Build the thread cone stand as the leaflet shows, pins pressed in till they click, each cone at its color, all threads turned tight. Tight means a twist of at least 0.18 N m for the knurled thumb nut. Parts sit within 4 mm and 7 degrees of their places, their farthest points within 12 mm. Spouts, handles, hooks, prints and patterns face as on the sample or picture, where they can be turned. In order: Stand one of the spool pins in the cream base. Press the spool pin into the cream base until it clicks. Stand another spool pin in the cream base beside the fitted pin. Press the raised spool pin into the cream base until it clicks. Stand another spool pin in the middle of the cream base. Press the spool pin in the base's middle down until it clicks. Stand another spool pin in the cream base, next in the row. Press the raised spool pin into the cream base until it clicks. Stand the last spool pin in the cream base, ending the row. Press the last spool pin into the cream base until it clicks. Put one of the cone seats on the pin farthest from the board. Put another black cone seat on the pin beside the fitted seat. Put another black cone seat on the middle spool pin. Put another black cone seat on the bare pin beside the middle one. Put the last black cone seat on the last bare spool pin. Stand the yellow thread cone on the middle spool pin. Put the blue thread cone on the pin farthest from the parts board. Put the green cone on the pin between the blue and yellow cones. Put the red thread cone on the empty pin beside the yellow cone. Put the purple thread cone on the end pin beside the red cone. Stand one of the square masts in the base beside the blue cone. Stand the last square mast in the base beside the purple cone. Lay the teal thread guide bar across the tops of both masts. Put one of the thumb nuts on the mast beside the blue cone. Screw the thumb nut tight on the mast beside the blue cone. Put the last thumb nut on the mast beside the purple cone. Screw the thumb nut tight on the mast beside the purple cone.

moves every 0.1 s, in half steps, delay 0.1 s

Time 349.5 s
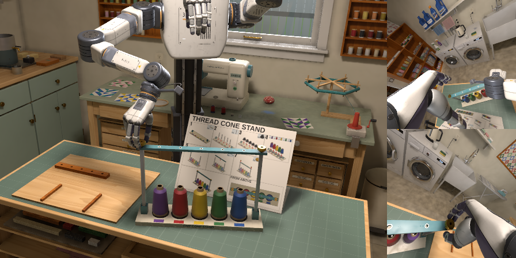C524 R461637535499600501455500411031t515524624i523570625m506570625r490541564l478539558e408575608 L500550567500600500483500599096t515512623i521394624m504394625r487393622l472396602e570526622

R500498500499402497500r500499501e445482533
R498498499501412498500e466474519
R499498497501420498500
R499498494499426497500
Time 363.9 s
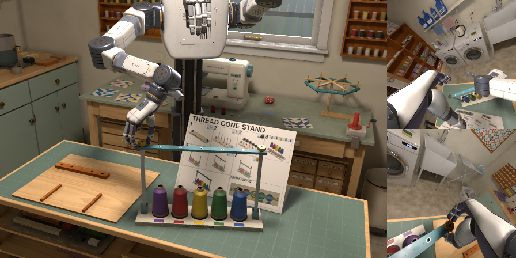C524 R461637535499600500421499438030t515524624i524570625m506570625r490540565l478539559e418580605 L500551567500600500483500599096t515512623i521394624m504394625r487393622l472396602e570527622

R499498502498396499500l500500501
R497498501499396497500
R497500501501402498500
R499498497499410497500e459472523
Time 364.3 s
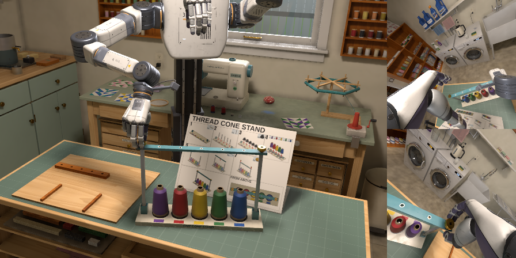C524 R461637536499600501488501401030t515524624i524570625m506570625r490540566l478539560e400577613 L500550567500600500483500599096t515512623i521394624m504394625r487393622l472396602e570526622

R500498496499416497500
R499498497501426498500
R499498497500430500500
R498496496498434499500
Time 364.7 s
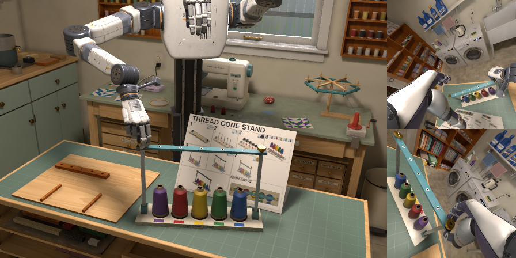C524 R461637536499600501549501413031t515524624i524570625m506570625r490540566l478539560e395573617 L500550567500600500483500599096t515512623i521394624m504394625r487393622l472396602e570526622

R499498497498442499500m500499500
R500500500498462499500t500509500i500490500m500495500
R500502500m500495500
R500500500500500500500t500503500i499498500m500495500
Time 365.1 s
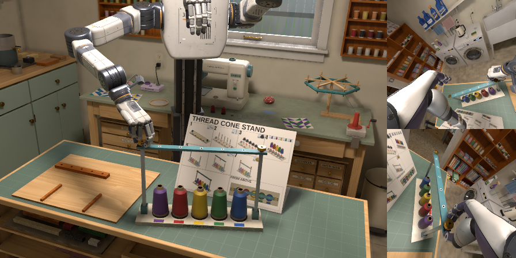C524 R461637536500600500579500439027t515526624i524568625m506568625r490540566l478539560e396574616 L500550567500600500483500599096t515512623i521394624m504394625r487393622l472396602e570526622

R502502501502504501500t500498500i499502499m500495500
R500502500500520500500t500505499i499495499m500498499
R500502500500542500500t501513497i499491498m500497498r500500497l501501498e487478506
R500500500500560500500t502514496m500497498e490484505
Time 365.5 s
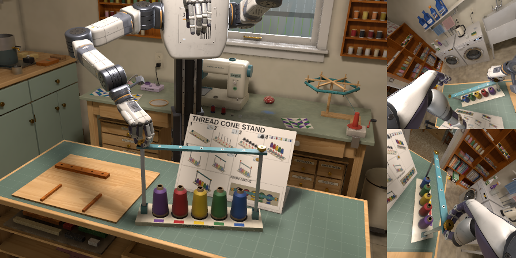C524 R461637536500600500576500435021t515528624i524565625m506563626r490540566l478539560e396574616 L500550567500600500483500599096t515512623i521394624m504394625r487393622l472396602e570526622

R500500500500568500500r500500497l501500497
R502500501500572500500t504513497i498491498m500495498r500500497l501500498
R501500498500578500500t504514496i498490498m500494498r500500497l500500498
R502500497500588500500t504516495i498489497r500500497l500500498
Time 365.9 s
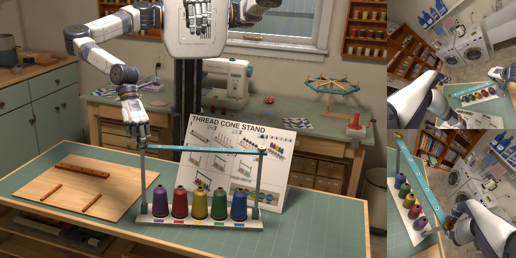C524 R461637536500600500537500407019t514530624i524564626m506563625r490540562l479540556e395572616 L500550567500600500483500599096t515512623i521394624m504394625r487393622l472396602e570526622

R502500497500598500500t504517495r500500497l500500498
R503500499500602500500r500501497l500501498e563516462
R503500499500604500500l500501498
R502500497500604500500r500501498l500501498
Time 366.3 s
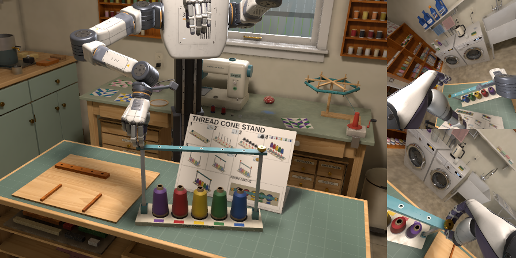C524 R461637536501600500469500405018t514530624i524564626m506563625r490540559l479540554e404576611 L500551567500600500483500599096t515512623i521394624m504394625r487393622l472396602e570526622

R502500497502606501500e597514461
R503500499502604501500
R503500499502604501500t504517495i498488496r500501499l500501499
R503500499503606499500
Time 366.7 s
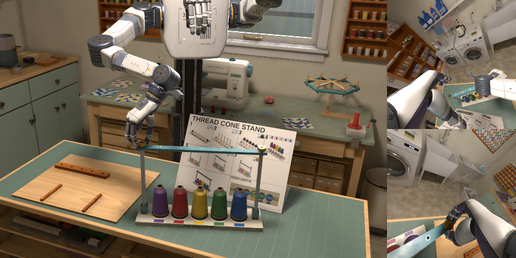C524 R462637535500600499412500453018t514530624i524564626m506562625r490541557l478541552e422579603 L500550567500600500483500599096t515512623i521394624m504394625r487393622l472396602e570526622

R502500501503594499500
R501500503502570501500t506517495r499502499
R499500502502544501500t503509498i499494499m500497499r500501500
Rt499500500i500500501m500500501r500499500
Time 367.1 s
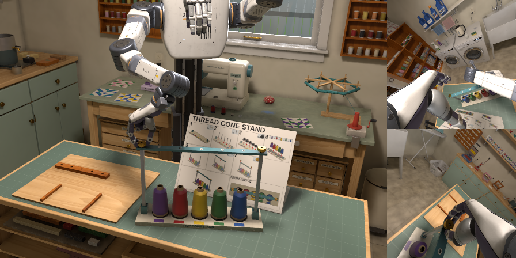C524 R462637535500600500402500518018t514530624i525564626m506562625r490542556l478542551e443581600 L500551567500600500483500599096t515512623i521394624m504394625r487393622l472396602e570526622

R498500499500500500500t499498500i500502500m500503500
Rt500496499i500504499m500504499
R500502500500482500500t501495500i499506499m500506500r500499502l500499502e476496501
R500500500500458500500t501495500m500505500r500499503l500499503
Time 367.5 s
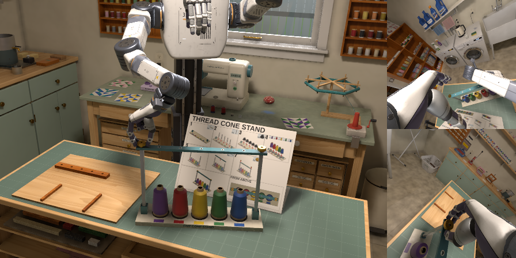C524 R462637535500600500403500525024t513527624i525566626m506565625r490541556l478542551e445580599 L500550567500600500483500599096t515512623i521394624m504394625r487393622l472396602e570526622

R500500500500434500500t501498501i499502500r500499507l501498505
R499500502500414500500t501500500m500501500l501499502
R499500502500404500500i500499500l501498503
R499500502500400500500r500500502l501499503e401484524
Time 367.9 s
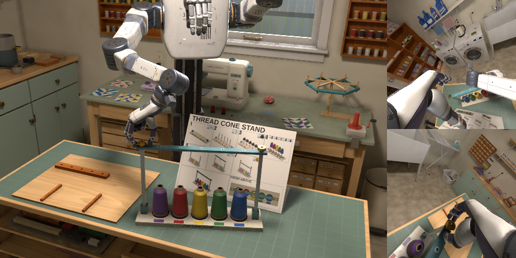C524 R462637535499600500402500479032t515523624i524570626m507570625r490540563l478540555e431580601 L500551567500600500483500599096t515512623i521394624m504394625r487393622l472396602e570526622

R499500502501398498500r500500502
R499500502501398498500r500500502l500500502
R500500500498398499500e413480539
R500500500498398499500l500500501
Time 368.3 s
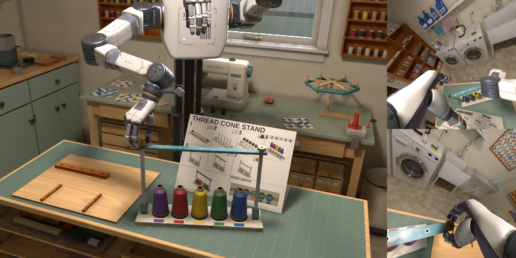C524 R462637535499600501443500418031t515524624i524570626m507570625r490540565l479539558e411578607 L500550567500600500483500599096t515512623i521394624m504394625r487393622l472396602e570526622

R500498500501398498500
R500500500501402498500
R499498497499410497500e466474519
R498500496499420497500
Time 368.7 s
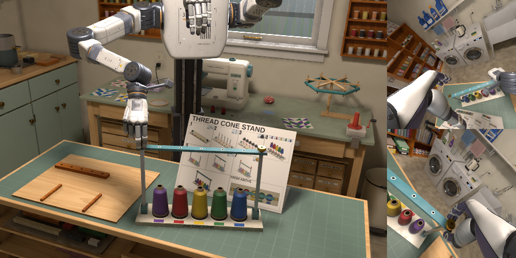C524 R462637536499600501515501401031t515524624i524570626m507570625r490540566l479539559e397574615 L500550567500600500483500599096t515512623i521394624m504394625r487393622l472396602e570526622

R499498494499430497500
R500498496498436499500
R499498497500442500500
R498500499500456500500t500510500i500494500m500495500
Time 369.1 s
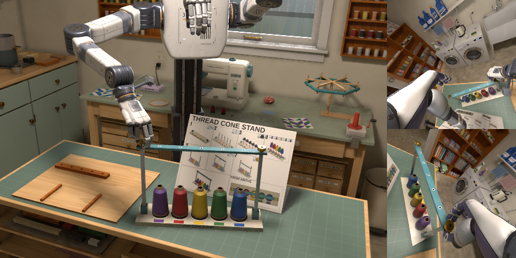C524 R462637535500600500564500423031t515524624i524570626m507570625r490540566l479539559e395572616 L500550567500600500483500599096t515512623i521394624m504394625r487393622l472396602e570526622

R500500500
R500500500500498500500t500504500i500494500m500495500
R502500501500504500500t500496500i500499500m500495500
R500500500500516500500t500501499i499497499m499500500
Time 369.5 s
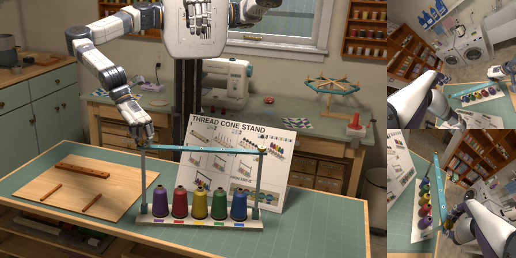C524 R461637535500600500577500437021t515530625i524566626m506565625r490540566l479539559e396573615 L500550567500600500483500599096t515512623i521394624m504394625r487393622l472396602e570526622

R500502500500538500500t501510498i499496499m500499499r500500499l500500499
R500502500500556500500t502516496i499492498m500496498r500500497l500500498
R499502502500566500500t503518495i499490497m500493497l501500497
R500500500500572500500r500500497
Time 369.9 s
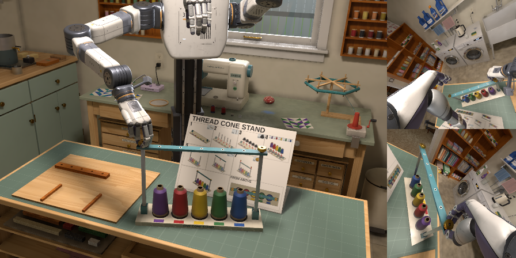C524 R461637535500600500560500420018t513531624i524565626m506563625r490540565l479539558e395571616 L500550567500600500483500599096t515512623i521394624m504394625r487393622l472396602e570526622

R501500498500580500500i498489497r500500497l501501497
R504500498500588500500t504516495r500500497
R504500498500596500500t505516495r500500497l500500498
R503500499500602500500r500500497l500500498e562516464
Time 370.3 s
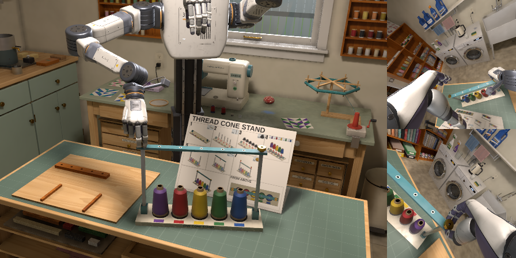C524 R461637535500600500506500400017t513531624i525564626m506562624r490540561l479540555e398573614 L500550567500600500483500599096t515512623i521394624m504394625r487393622l472396602e570526622

R503500499500604500500
R501500498502602501500
R501500498502602501500r500501499l500501499e594516461
R501500498502604501500
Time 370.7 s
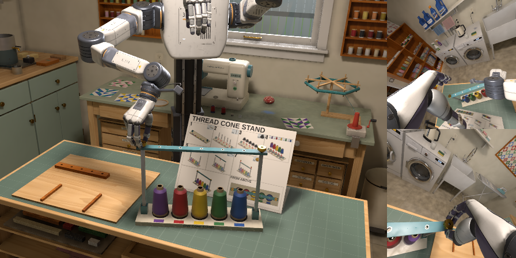C524 R462637535501600499437500422017t514531624i525564626m506562624r491540558l479540553e412577606 L500550567500600500483500599096t515512623i521394624m504394625r487393622l472396602e570526622

R503500499502604501500
R502500501503602499500r499501499l500501499e602506478
R501500503502590501500t504514496i498490497m500496499
R499500502502570501500t504512497i498491497m500497499r499501499l500501499
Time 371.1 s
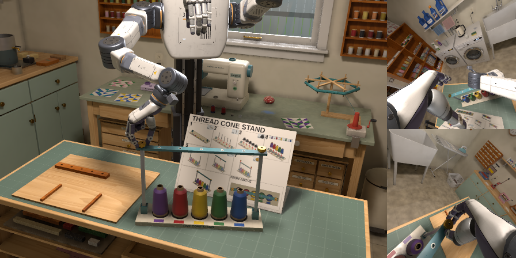C524 R462637535500600500401500487017t514531624i525564626m506562624r490541557l479541552e433579600 L500550567500600500483500599096t515512623i521394624m504394625r487393622l472396602e570526622

R499502502500542500500t502506499i499495499m500499500
Rt500501500i500501500m500500499r501499501l500499501
Rt500499500i500503500m500502500r501499501l500499501
Rt500497500i500504500m500504500
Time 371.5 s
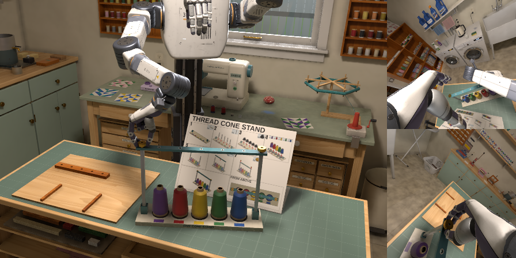C524 R462637535500600500402500522019t514530624i525564626m506562624r490541557l478541551e444579599 L500550567500600500483500599096t515512623i521394624m504394625r487393622l472396602e570526622

Rt501495500i500506500m500506501r500500502l501500502
Rt501495500i499504500l501498503
Rt502495500r499500504l501499505
R501500498i499500500m500502500l500499504
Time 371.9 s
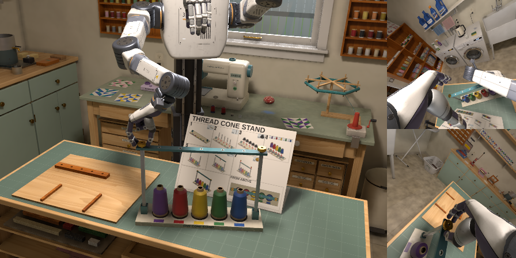C524 R462637535500600500402500522029t514526624i524570626m506568625r491540559l479540554e443579599 L500550567500600500483500599096t515512623i521394624m504394625r487393622l472396602e570526622

Rt501497500i500499500m500501500r500500502l500500503
Rt501498500r500500502
Rt500501500r500500502l500500502
R500500500t500501500r500500502
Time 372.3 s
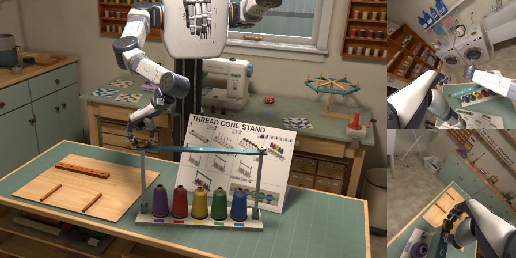C524 R462637535500600500402500522033t515522624i524570626m506570625r490540563l478539558e444579599 L500550567500600500483500599096t515512623i521394624m504394625r487393622l472396602e570526622

Rr500500502
Rt500501500r500500502
hold
hold
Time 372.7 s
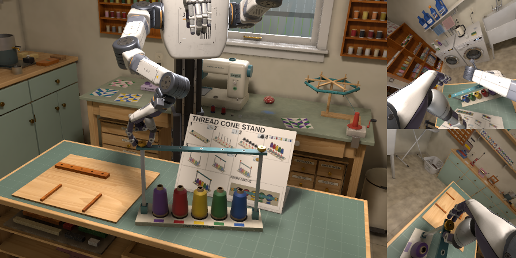C524 R462637535500600500402500522032t516523624i524570626m506570625r490540565l478539559e444579599 L500550567500600500483500599096t515512623i521394624m504394625r487393622l472396602e570526622

R498500499500488500500t499498500i500502500m500502500
R498500496500478500500
R498500499500470500500m500502500
R500500500500462500500
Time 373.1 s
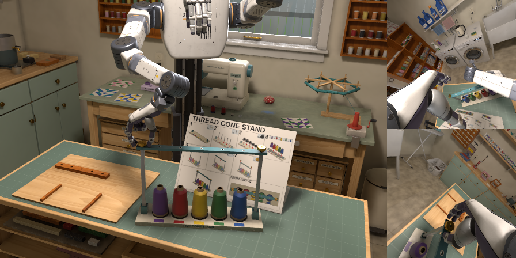C524 R462637535500600500401500514034t515522624i524571626m506571625r490540566l478539559e441579599 L500550567500600500483500599096t515512623i521394624m504394625r487393622l472396602e570526622

R500500500500440500500
R500500500500416500500e416488512
R499500502500402500500
R498500503500400500500
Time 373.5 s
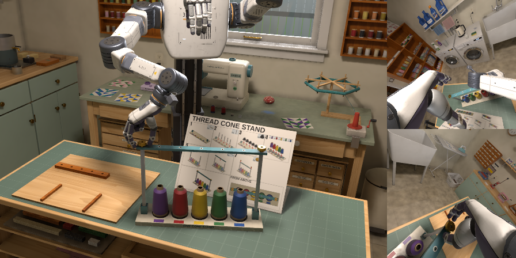C524 R462637534500600500404500470035t515521624i524572626m506572625r490540566l478539559e428579601 L500551567500600500483500599096t515512623i521394624m504394625r487393622l472396602e570526622

R499500502500402500500e407484533
R500500500501400498500
R500500500501400498500
R500500500500400500500e430482538
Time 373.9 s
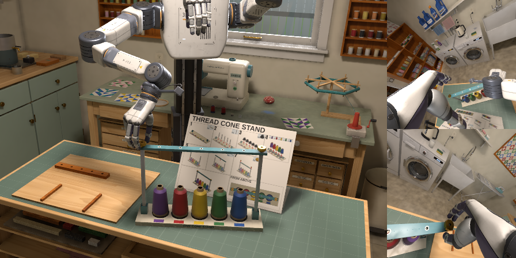C524 R461637535499600500450500413035t515521624i524572626m506572625r490540566l478539559e409575608 L500550567500600500483500599096t515512623i521394624m504394625r487393622l472396602e570526622

R500498500498398499500
R498498499499402497500e454474527
R498498496501414498500
R499498494499428497500
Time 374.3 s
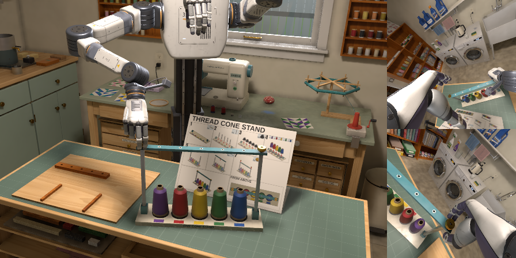C524 R461637536499600500523501403035t515521624i524572626m506572625r490540566l478539559e397571615 L500550567500600500483500599096t515512623i521394624m504394625r487393622l472396602e570526622

R500498496499434497500
R499498497498440499500
R501498498498450499500
R500500500500470500500
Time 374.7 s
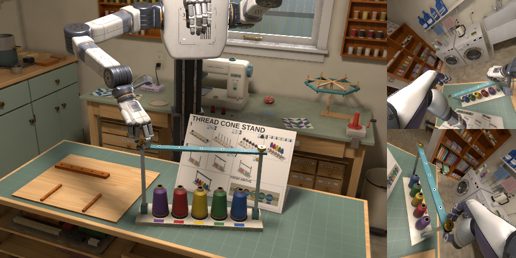C524 R461637535500600500567500425035t515521624i524572626m506572625r490540566l478539559e395571616 L500550567500600500483500599096t515512623i521394624m504394625r487393622l472396602e570526622

R500500500500488500500
hold
hold
R501500506t500501500i500498500
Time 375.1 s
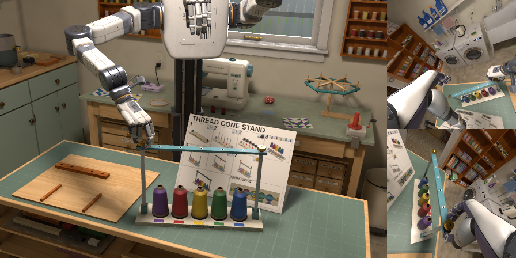C524 R461637535500600500576500435035t515521624i524572626m506572625r490540566l478539559e396572615 L500550567500600500483500599096t515512623i521394624m504394625r487393622l472396602e570526622

R501500510t501506499i500496499m500497499r500500499
Rt500505500i500494500m500495500r500500501
Rt500511500i500488500m500489500
R500502500500502500500t500510500m500489500r500500501
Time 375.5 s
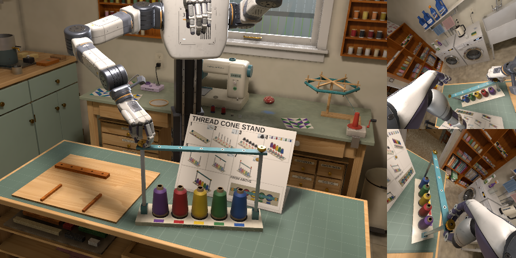C524 R461637536500600500576500435028t515526624i524568625m506570625r490540566l478539559e395572616 L500550567500600500483500599096t515512623i521394624m504394625r487393622l472396602e570526622

R500502500t500502499i499498499m500500499r500500499
R497502501502504501500t501511496i498496497m499498497r500500497l501500498
R497502501502506501500t503521492i498491496m499494496e497488501
R498500499500516500500t503521492i498489496m500491496r500500497l501501497
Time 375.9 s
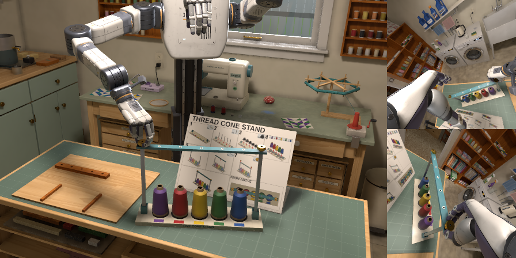C524 R462637536500600500575500434020t515530624i524564625m506565625r490540565l478539559e395572616 L500550567500600500483500599096t515512623i521394624m504394625r487393622l472396602e570526622

R500500500500528500500t503521493i498486496m500489496r500500497
R500500500500542500500r500500497l500500498
R500500500500552500500t503517495i498488497m500490497r500500497l500500498
R500500500500556500500t503514496i498491497m500493498r500500497l500500498
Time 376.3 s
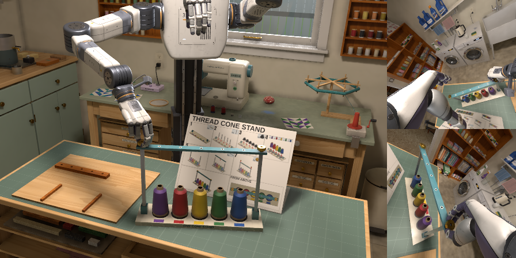C524 R462637536500600500561500420017t514531623i524563625m506565624r490540562l479540556e395569616 L500550567500600500483500599096t515512623i521394624m504394625r487393622l472396602e570526622

R500500500500556500500l500501498
R498500499500556500500r500501497l500501498
R499500497500558500500l500501498
R499500497500558500500
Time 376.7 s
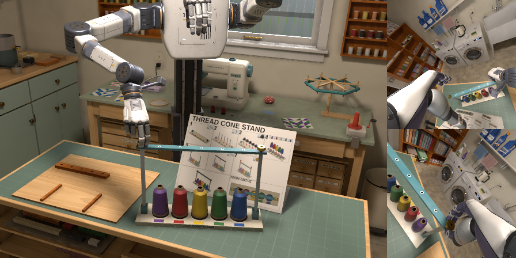C524 R462637536500600500524500403018t514531624i524563625m506565625r490540558l478541553e396570615 L500550567500600500483500599096t515512623i521394624m504394625r487393622l472396602e570526622

R500500500500556500500t504515495r499501499l500501499e530502479
R500500500500556500500t504517495i498490497m500492497
R498500499500490500500t505518494r500502499
hold
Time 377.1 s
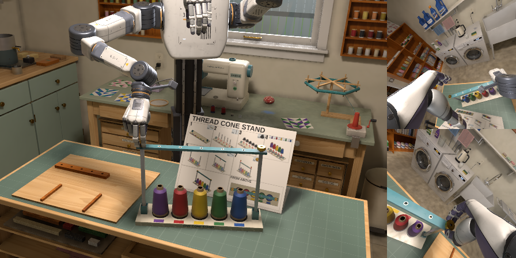C524 R462637536500600500482500402018t513531624i525563625m506565625r490542556l478542551e401571611 L500550567500600500483500599096t515512623i521394624m504394625r487393622l472396602e570526622

hold
hold
hold
R500500500500514500500t502520493i497487496m499491497
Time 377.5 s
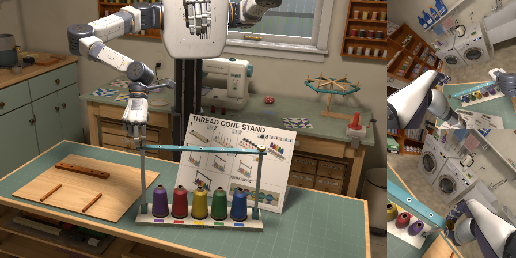C524 R462637536500600500496500400018t516531624i525563625m506564625r490543556l478542551e399571613 L500550567500600500483500599096t515512623i521394624m504394625r487393622l472396602e570526622

R500500500500530500500t502521493
R501500498500542500500t502522492m500490496
R499500497502550501500t504522492
R498500499502554501500
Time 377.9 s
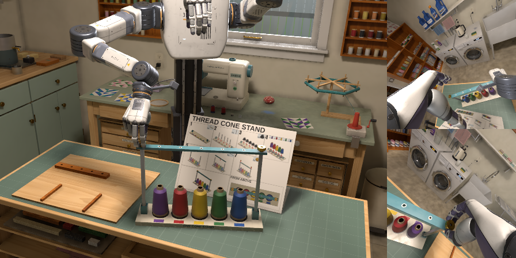C524 R462637536500600500478500403017t513531623i525563625m506564625r490543556l478542551e402572611 L500550567500600500483500599096t515512623i521394624m504394625r487393622l472396602e570526622

R498500499500554500500
R498500499500540500500t508522492
R500500500500498500500
R499500502
